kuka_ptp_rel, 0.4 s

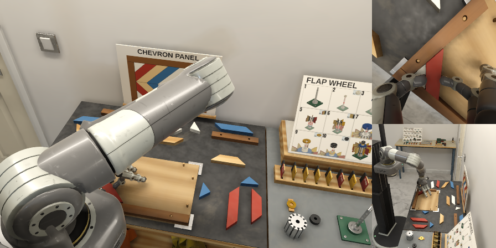R joints 30 80 50 133 -132 66 122, 362 139 882, 3 -2 -100, 85 -53 3, 27, tips 0 -28 158, 30 111 168, 0 22 160, -30 117 164. Torso joints 974. Base. Camera -117 -325 1794, 68 26 -69, 38 -92 3

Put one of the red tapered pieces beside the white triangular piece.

PTP_REL {A1 0.02, A2 -0.10, A3 0.09, A4 0.06, A5 0.13, A6 0.02, A7 -0.04}
GRIP(38.3)
SET_thumb({thumb_x 0.0, thumb_y -5.7, thumb_z -0.1})
SET_index({index_x 0.0, index_y 4.6, index_z -3.6})
SET_middle({middle_x 0.0, middle_y 9.1, middle_z 0.3})
SET_ring({ring_x 0.0, ring_y 2.1, ring_z -2.2})
